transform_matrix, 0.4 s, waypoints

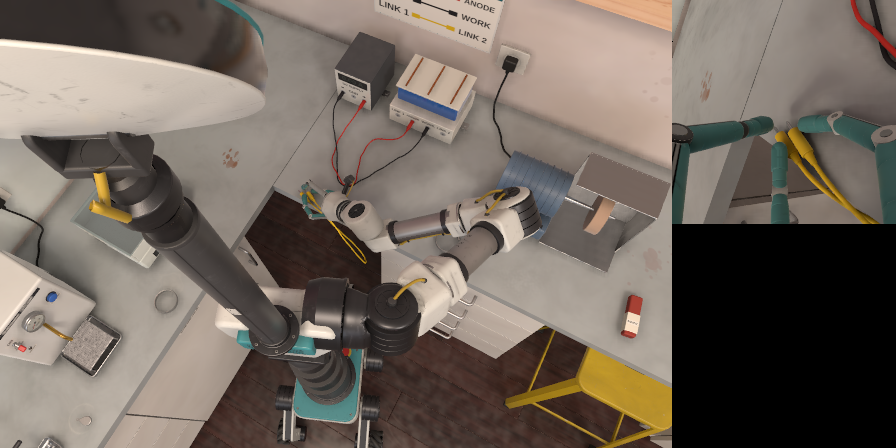R 465 64 923, 50 64 -59, -37 -46 -81, 22, tips 0 -18 199, 17 12 200, -14 3 198. Base. Camera -176 -207 2282, 37 12 -92, 11 -99 -8
matrix: 0.783 -0.366 0.503 0.465 -0.622 -0.457 0.636 0.064 -0.003 -0.810 -0.586 0.923; gripper: 0.022; thumb: 0.000 -0.018 0.199; index: 0.017 0.012 0.200; middle: -0.014 0.003 0.198
base: 0.000 0.000 0.000

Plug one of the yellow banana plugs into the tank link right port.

matrix: 0.691 -0.430 0.581 0.512 -0.723 -0.406 0.560 0.070 -0.005 -0.806 -0.591 0.919; gripper: 0.028; thumb: 0.000 -0.018 0.200; index: 0.015 0.009 0.200; middle: -0.019 0.018 0.201
